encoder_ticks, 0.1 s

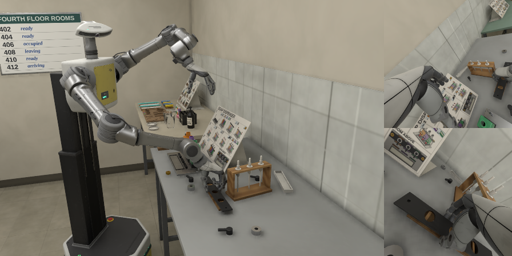R joints 50 43 -62 65 64 -36 4, 788 -307 876, 2 -5 -100, 88 47 -1, 40, tips 14 20 134, 26 76 135, 7 77 135, -11 44 71. L joints 115 36 -96 81 -95 66 -108, 673 -42 1269, 0 0 -100, -100 0 0, 104, tips 9 10 133, 25 -112 135, 6 -113 135, -11 -113 131. Torso joints 857. Base. Camera 1015 -1531 1550, -24 92 -30, 97 24 -3
2618,2532,1346,2784,2772,1633,2095,40,14,20,134,26,76,135,7,77,135,-11,44,71,3354,2454,961,2965,970,2802,823,104,9,10,133,25,-112,135,6,-113,135,-11,-113,131,857,0,0,2048

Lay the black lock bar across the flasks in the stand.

2617,2540,1348,2801,2765,1626,2107,24,17,49,126,24,62,131,6,64,130,-11,44,69,3355,2455,961,2965,970,2802,823,104,9,10,133,25,-112,135,6,-113,135,-11,-113,131,857,0,0,2048
